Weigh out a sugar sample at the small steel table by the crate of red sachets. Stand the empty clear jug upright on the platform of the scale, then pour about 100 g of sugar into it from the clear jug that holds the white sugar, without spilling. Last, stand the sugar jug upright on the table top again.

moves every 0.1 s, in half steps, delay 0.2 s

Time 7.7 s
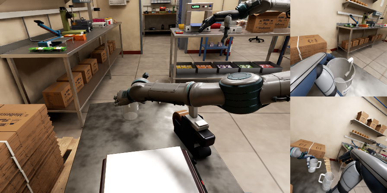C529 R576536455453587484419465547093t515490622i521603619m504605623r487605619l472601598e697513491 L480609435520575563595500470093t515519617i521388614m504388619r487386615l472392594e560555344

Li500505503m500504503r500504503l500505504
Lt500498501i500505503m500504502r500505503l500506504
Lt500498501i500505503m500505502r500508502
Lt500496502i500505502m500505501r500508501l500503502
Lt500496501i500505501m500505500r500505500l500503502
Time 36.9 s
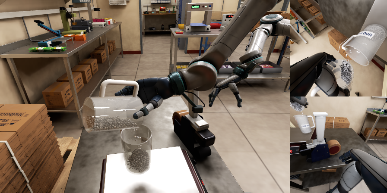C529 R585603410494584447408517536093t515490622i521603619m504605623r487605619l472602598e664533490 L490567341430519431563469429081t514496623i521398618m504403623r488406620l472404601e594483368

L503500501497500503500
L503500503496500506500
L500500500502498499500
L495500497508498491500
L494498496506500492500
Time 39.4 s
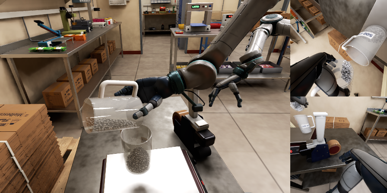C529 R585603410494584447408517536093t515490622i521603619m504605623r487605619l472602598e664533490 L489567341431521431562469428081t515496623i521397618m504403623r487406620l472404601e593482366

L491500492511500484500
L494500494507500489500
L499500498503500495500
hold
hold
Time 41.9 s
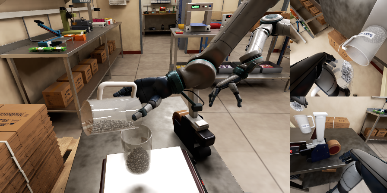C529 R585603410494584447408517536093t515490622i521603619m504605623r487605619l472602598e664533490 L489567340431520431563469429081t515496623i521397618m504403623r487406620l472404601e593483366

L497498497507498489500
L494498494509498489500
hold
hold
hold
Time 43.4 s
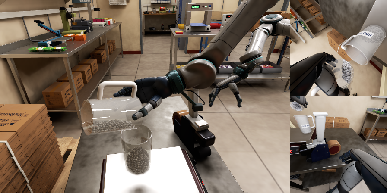C529 R585603410494584447408517536093t515490622i521603619m504605623r487605619l472602598e664533490 L489567340432523430562468429081t514496623i521397618m504403623r487406620l472404601e593482365

L497500499506502492500
L494502496511502484500
L494500496
L497500499503500497500
hold
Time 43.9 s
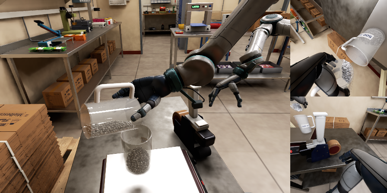C529 R585602410494584447408517536093t515490622i521603619m504605623r487605619l472602598e664533490 L488567339433531432559467427081t514496623i521397618m504403623r487406620l472404601e593480360

hold
hold
Lt503459491i499514503
L499498498501500497500
L499498498503500495500
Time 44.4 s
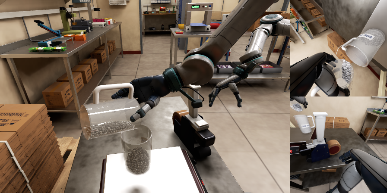C529 R585603410494584447408517536093t515490622i521603619m504605623r487605619l472602598e664533490 L488567339433531432559467426081t515496623i521397618m504403623r487406620l472404601e593480360

L497496497506500492500
L494496496510500486500
L491496492513500481500
L489494491515500476500
L489490493520498472500
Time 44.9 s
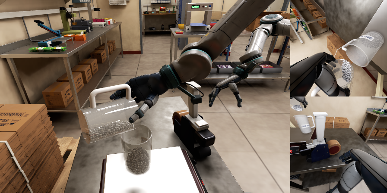C529 R585603410494584446408517536093t515490622i521603619m504605623r487605619l472602598e664533490 L487567339437543435556466424081t516496623i520397618m504403623r487406621l472404601e593478353

L489484499521498470500
L494478508520500470500
L497470518520500470500
L501464527521500470500t500459491r500501500
L503458535521500470500e492504496
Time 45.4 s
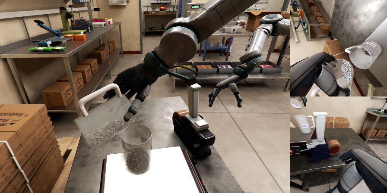C529 R585603410494584447408517536093t515490622i521603619m504605623r487605619l472602598e664533490 L486563340453569445547467418081t516496623i520397618m504403623r487406621l472404601e591477343

L505458540521500470500
L506458544521500470500
L508466548520498472500
L511474558521496474500
L516488566520494477500
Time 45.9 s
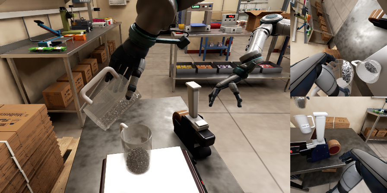C529 R585603410494584447408517536093t515490622i521603619m504605623r487605619l472602598e664533490 L488553352475589462538473412081t515496623i520397618m503403623r487406620l472404601e588479342

L520500578518490479500
L523512587516488480500
L525518595517488482500
L527524599518488484500
L528526596518486484500e495512535
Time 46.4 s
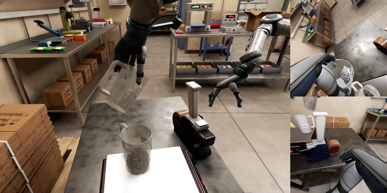C529 R585603410494584447408517536093t515490622i521603619m504605623r487605619l472602598e664533490 L494554374497597476542480411081t515496623i520397618m503403623r487406620l472404601e584483346

L528526598518486484500
L528524596518486484500
L528526598518486484500
L528526596518486485500
L528526598518486485500
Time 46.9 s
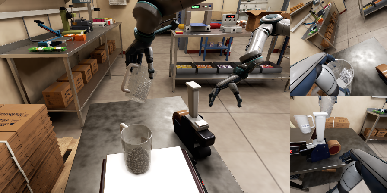C529 R585603410494584447408517536093t515490622i521603619m504605623r487605619l472602598e664533490 L502561401514599492550486415081t514496623i520397618m503403623r487406620l472404601e582487355

L528528596518486484500
L527532594516486484500e494526538
L527538592516486486500e494526540
L527544592518486490500e494528534
L527550586518486490500e493530530
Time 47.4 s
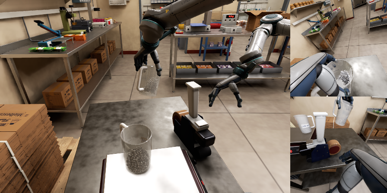C529 R585603410494584447408517536093t515490622i521603619m504605623r487605619l472602598e664532490 L509569428528595510560491420081t514496623i520397618m503403623r487406620l472404601e580493365

L528556583516486491500
L526558584516484492500
L525562582517484494500
L524562578515484495500
L523562570513486494500
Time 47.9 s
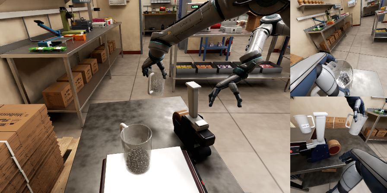C529 R585603410494584447408517536093t515490622i521603619m504605623r487605619l472602598e664533490 L517584451533590528570497428081t514496623i520397618m503403623r487406620l472404601e578503373

L520560559513490494500
L514558542509492497500
L506556525506494498500
L504550513504496499500
L501540504
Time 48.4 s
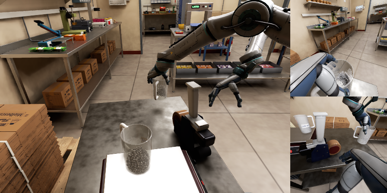C529 R585603410494584447408517536093t515490622i521603619m504605623r487605619l472602598e664533490 L521600466535585539576499435081t514496623i520397618m503403623r487406620l472404601e575516379

L500530500
L499520498
L499510498
L499502498
hold
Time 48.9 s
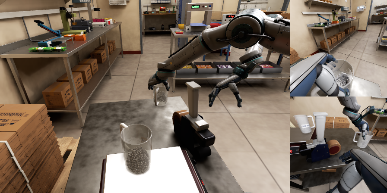C529 R585603410494584447408517536093t515490622i521603619m504605623r487605619l472602598e664533490 L521607466535585540576499435081t514496623i520397618m503403623r487406620l472404601e573521379

hold
hold
hold
hold
L500500500
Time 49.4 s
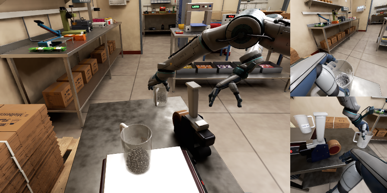C529 R585603410494584446408517536093t515490622i521603619m504605623r487605619l472602598e664533490 L521607466535585540576499435081t514496623i520397618m503403623r487406620l472404601e573521378

L500504500
L500508500
L500510500
L500510500
L500508500
L500500500
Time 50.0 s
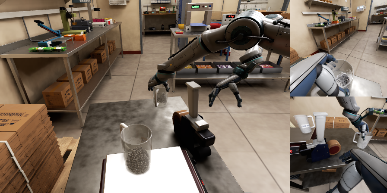C529 R585603410494584446408517536093t515490622i521603619m504605623r487605619l472602598e664533490 L521609466535585540576499435081t514496623i520397618m503403623r487406620l472404601e572523379

hold
L500500500
hold
hold
hold
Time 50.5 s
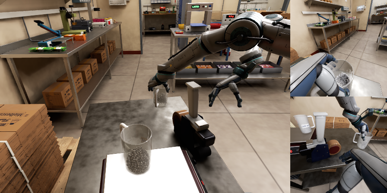C529 R585603410494584446408517536093t515490622i521603619m504605623r487605619l472602598e664533490 L521609466535585540576499435081t514496623i521397618m503403623r487406620l472404601e572523379

Lt502464494i501513503m501518500r500502500
Lt501483499i500506502m500508501r500501500
Lt500501500i500499500m500499500r500499500
Lt500502500i499497499m500497500r500498500l500498499
Lt500504500i500496497m500495500r500496501l500496498
Lt500517497i500484489m500487495r500489498l500492495
Lt499524492i500482487m500486493r500484495l500488492
Lt498517494i500487491m500490495r501485494
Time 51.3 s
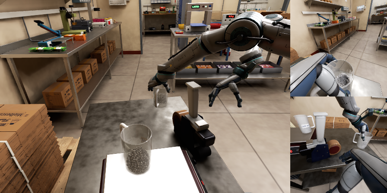C529 R585603410494584447408517536093t515490622i521603619m504605623r487605619l472602598e664533490 L521609466535585540576499435093t514504622i521390614m503396623r487401620l472400599e572523379

Lt499506496i500498499l500495496
Lt502499500i500505505l500498498
Lt502499500i500508506
Li500508506
hold
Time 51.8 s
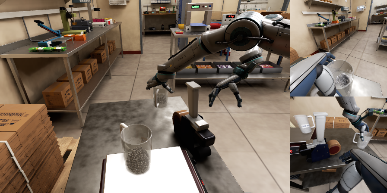C529 R585603410494584447408517536093t515490622i521603619m504605623r487605619l472602598e664533490 L521609466535585540576499435093t515520617i521382610m503386618r488386615l472390592e572523379

hold
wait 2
L500498500
L499488498
L499474496
L496456495
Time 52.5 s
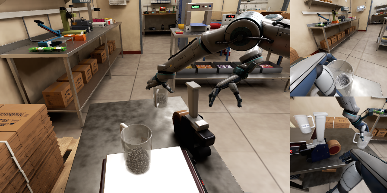C529 R585603410494584447408517536093t515490622i521603619m504605623r487605619l472602598e664533490 L521609466535585540576499435093t515519617i521387614m503386618r488386615l472390592e572522378

L498440494
L503430489500500500500
L509424482
L515428476
L520436472500500500500
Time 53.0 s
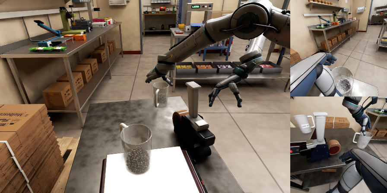C529 R585603410494584446408517536093t515490622i521603619m504605623r487605619l472602598e664533490 L521594464534585541577500436093t515519617i521387614m503386618r488386615l472390592e575509375

L520454477
L513470483
L508486491
L503496497
hold
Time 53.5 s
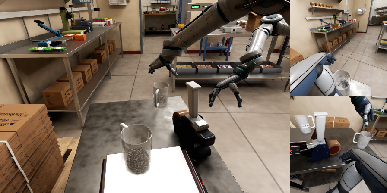C529 R585603410494584446408517536093t515490622i521603619m504605623r487605619l472602598e664533490 L526581458534585541577500436093t515519617i521387614m503386618r488386614l472390592e579498369

hold
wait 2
L498500501
L499500503
hold
hold
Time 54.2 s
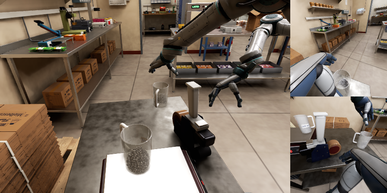C529 R585603410494584447408517536093t515490622i521603619m504605623r487605619l472602598e664533490 L526581458534585541576500436093t515519617i521387614m503386618r488386615l472390592e579498370

hold
hold
hold
hold
hold
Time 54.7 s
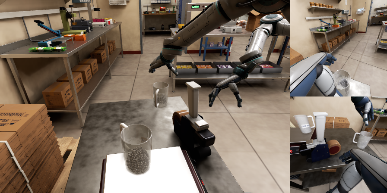C529 R585603410494584447408517536093t515490622i521603619m504605623r487605619l472602598e664533490 L526581459534585541576500436093t515519617i521387614m503386618r488386614l472390592e579498370

hold
hold
hold
hold
hold
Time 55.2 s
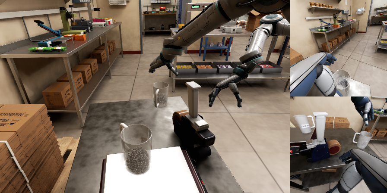C529 R585603410494584447408517536093t515490622i521603619m504605623r487605619l472602598e664533490 L526581459534585541577500436093t515519617i521387614m503386618r488386614l472390592e579498370

done
